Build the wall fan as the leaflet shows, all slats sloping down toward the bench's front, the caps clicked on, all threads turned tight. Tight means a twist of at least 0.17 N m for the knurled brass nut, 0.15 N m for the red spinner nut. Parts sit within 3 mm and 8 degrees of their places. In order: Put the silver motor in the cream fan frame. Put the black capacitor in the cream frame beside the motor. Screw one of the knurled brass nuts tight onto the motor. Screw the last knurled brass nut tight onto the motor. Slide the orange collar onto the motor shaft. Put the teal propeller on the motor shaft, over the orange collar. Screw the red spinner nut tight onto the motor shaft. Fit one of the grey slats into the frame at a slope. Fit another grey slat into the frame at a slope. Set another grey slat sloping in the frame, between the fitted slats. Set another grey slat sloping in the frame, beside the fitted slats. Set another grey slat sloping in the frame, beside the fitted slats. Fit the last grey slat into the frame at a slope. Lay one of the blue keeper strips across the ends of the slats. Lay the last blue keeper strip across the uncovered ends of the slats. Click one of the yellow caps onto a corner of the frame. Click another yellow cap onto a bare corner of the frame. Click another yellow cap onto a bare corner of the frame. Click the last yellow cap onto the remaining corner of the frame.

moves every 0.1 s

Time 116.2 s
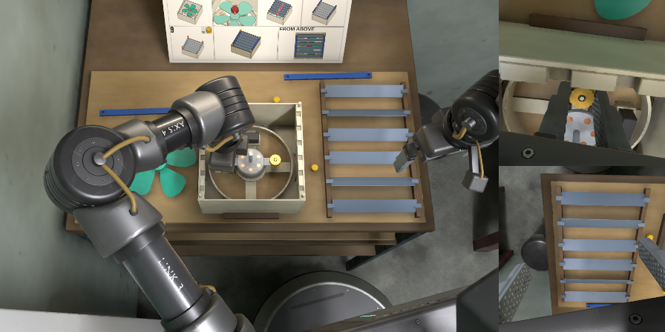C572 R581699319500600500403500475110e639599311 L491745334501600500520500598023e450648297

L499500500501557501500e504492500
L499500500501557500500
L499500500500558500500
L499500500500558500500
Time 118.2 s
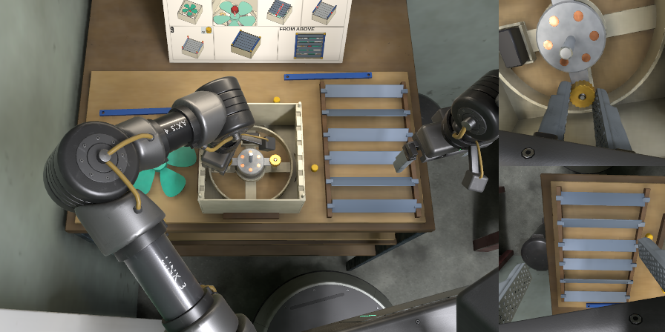C572 R581699319500600500403500475110e639599311 L490745335500600500459500409024e451645298

L501500499500507500500
L501500499500515500500
L500500499500519500500
L500500500500519500500
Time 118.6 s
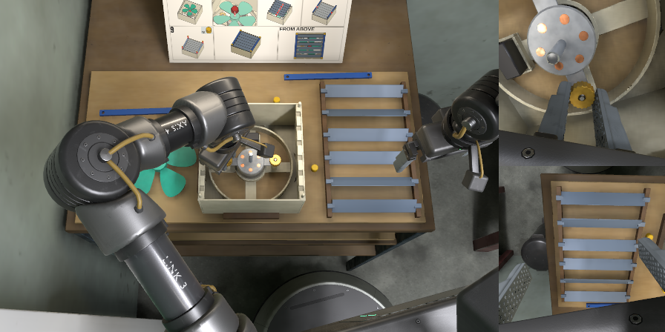C572 R581699319500600500403500475110e639599311 L490745334500600500443500418024e451645298

L500500500500519500500
L500500499500519500500
L500500499500519500500
L500500500500518500500
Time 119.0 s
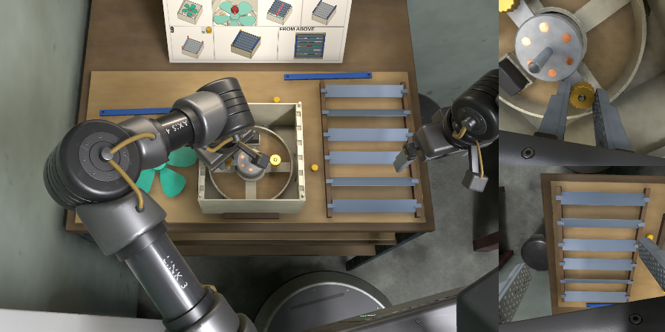C572 R581699320500600500403500475110e639599311 L490745334500600500424500435024e452644297

L500500500500512500500
hold
hold
L500500500500501500510
L500500500500501500507
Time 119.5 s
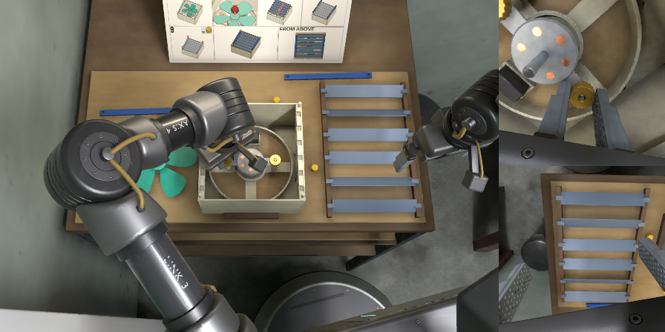C572 R581699319500600500403500475110e639599311 L490745334500600500419500441024e452644298

hold
hold
hold
L500501500
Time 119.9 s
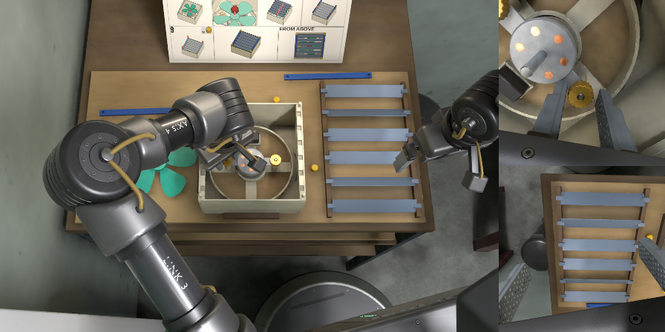C572 R581699319500600500403500475110e639599311 L490745334500600500419500441030e452644297

hold
hold
L500490500
L500477502
L499463510500498501500
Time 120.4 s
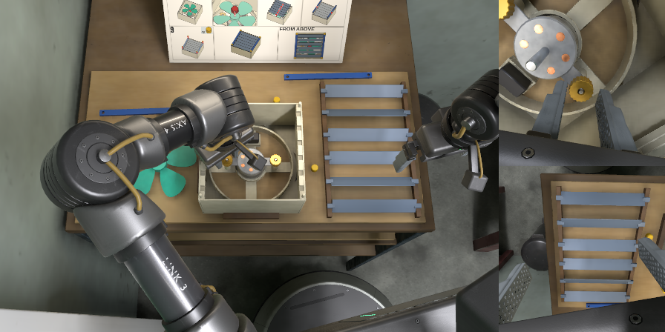C572 R581699320500600500403500475110e639599311 L490741335500600500419500442031e452641296

L497455519501496502500
L495454531502493503500
L494460540503492504500
L493473548503491505500
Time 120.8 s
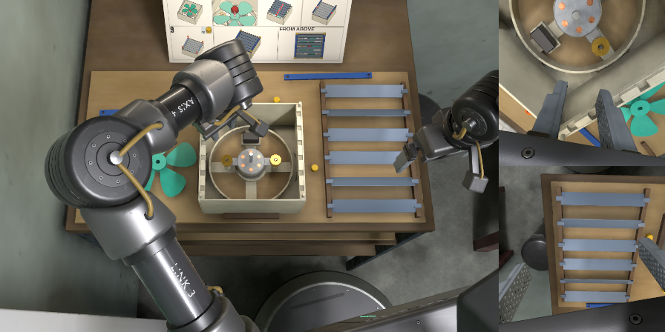C572 R581699319500600500403500475110e639599311 L488724346497600503424499435031e459632295

L492483554504489506500
L491494556504488506500
L490503556505488506500e544515527
L490518552506488506500e541525528
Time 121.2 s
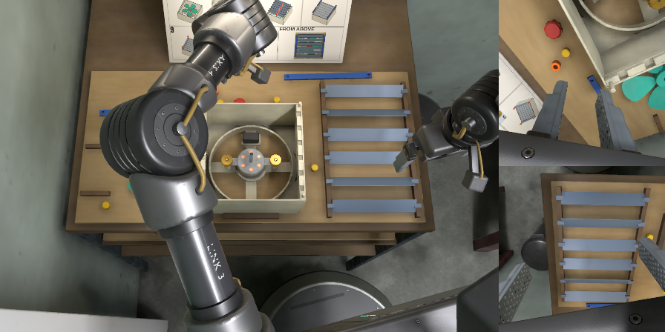C572 R581699319500600500403500475110e639599311 L484720368488599506436497424031e475634305

L492532544506488506500
L495545528506490505500
L496550515505492503500
L497544505504495502500
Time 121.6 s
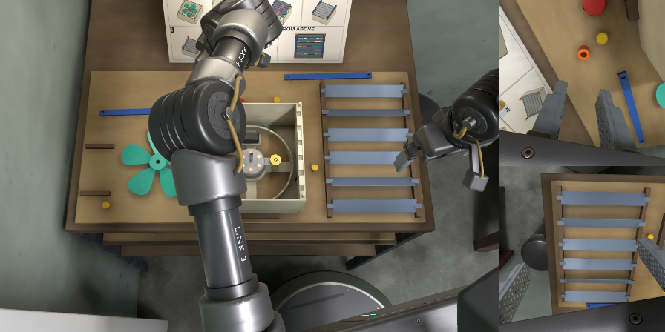C572 R581699320500600500403500475110e639599311 L482735381481598511448499415031e484649314

L498530501502497502500
L500515499
L501505500
L501501500501500500500
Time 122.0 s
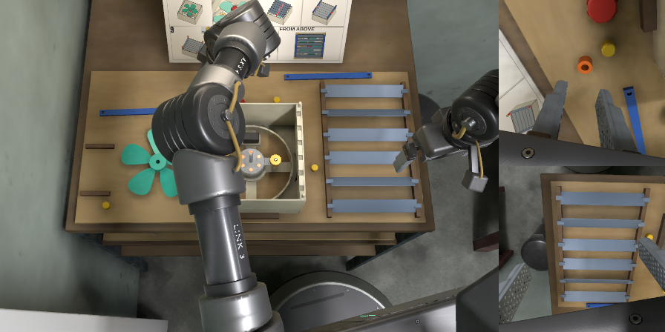C572 R581699319500600500403500475110e639599311 L482743381479597512450500413031e484654316

hold
hold
hold
L500508499
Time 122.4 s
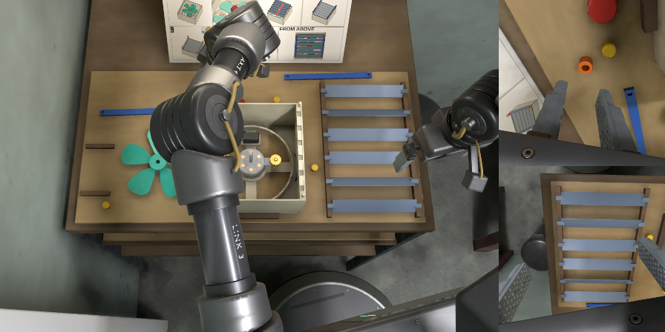C572 R581699319500600500403500475110e639599311 L482743381479597512450500413031e483654316

L501516499
L501522499
L500522499
L500520499
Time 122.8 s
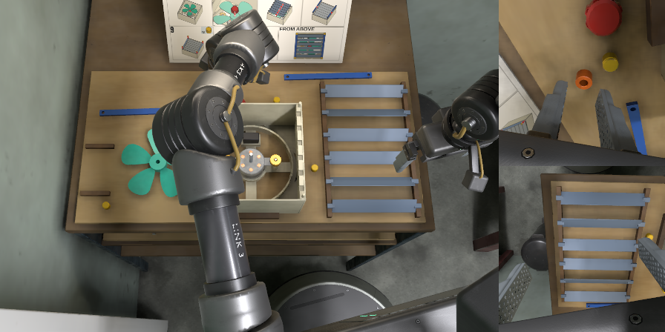C572 R581699320500600500403500475110e639599311 L482751381479597512450500413031e483658317

L500516500
L500509500
hold
hold
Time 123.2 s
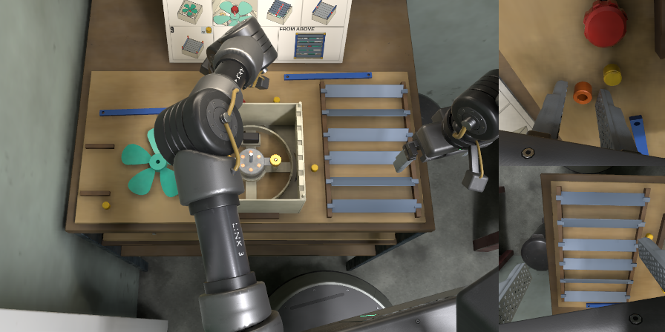C572 R581699320500600500403500475110e639599311 L482756381479597512450500413031e483661317

L500499499500500500469
hold
L500500500
hold
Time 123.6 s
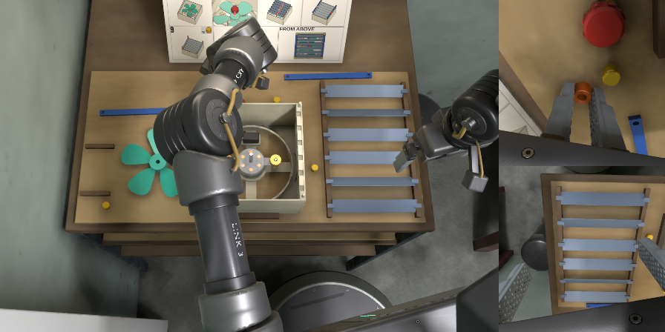C572 R581699319500600500403500475110e639599311 L482755381479597512450500413017e483661317

hold
hold
L500489500
L501476498
L503460492
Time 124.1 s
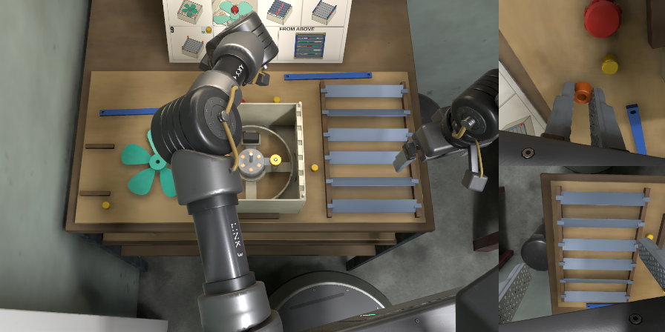C572 R581699320500600500403500475110e639599311 L482749381479597513450500413017e483658317

L507452483
L510447476
L513449471
L514451469
